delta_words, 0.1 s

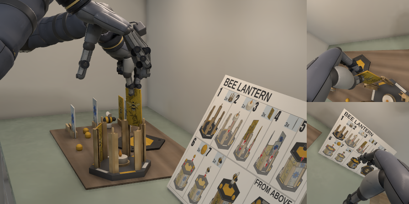R -79 156 955, 0 100 0, 97 0 26, 96, tips 15 -12 123, 21 106 124, 4 106 125, -13 107 122, -28 104 102. L -54 262 1300, 3 100 2, -52 4 -85, 0, tips 14 -39 125, 24 -51 126, 6 -54 125, -10 -43 56, -22 -42 51. Camera 470, 0 22 98, 100 1 0

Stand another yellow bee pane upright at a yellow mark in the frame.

R right 0 L right 2 down 3 near 2 tipaway 1 tipleft 1 open 1t502486495i499504498m500505498r500501500l501501501
